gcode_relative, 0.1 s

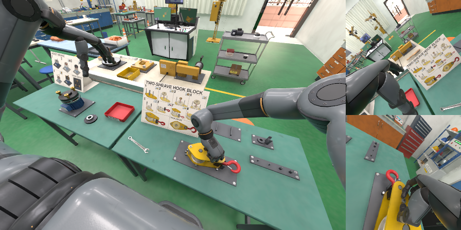R 428 -50 870, 0 -1 -100, -51 -86 1, 6, tips 17 27 107, 25 57 109, 6 44 75, -13 40 67. L 404 452 1246, 0 0 -100, -100 0 0, 96, tips 17 13 122, 29 -106 123, 6 -107 125, -18 -107 121. Base. Camera 123 32 1436, 63 27 -73, 40 -92 0

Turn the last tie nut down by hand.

T1 G91 G1 X-0.4 Y1.0 Z0.0 A0.0 B0.0 C-11.1 S3.9
T1 M100 (thumb) 1.0 2.3 -1.0
T1 M100 (index) -0.1 -1.9 -1.8
T1 M100 (middle) 0.0 0.0 -1.1
